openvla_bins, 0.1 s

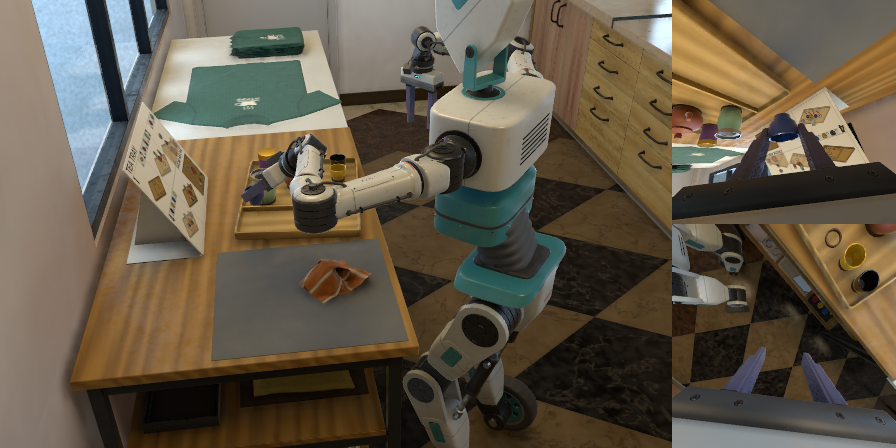R 263 -320 2143, 3 84 54, -71 -36 60, 67. L -215 -85 1815, -60 34 72, -57 45 -69, 52. Base. Camera 1872, -3 -84 -53

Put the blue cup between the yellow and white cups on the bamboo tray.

128 128 128 128 128 128 133 143 119 137 129 138 133 95 128 128 128
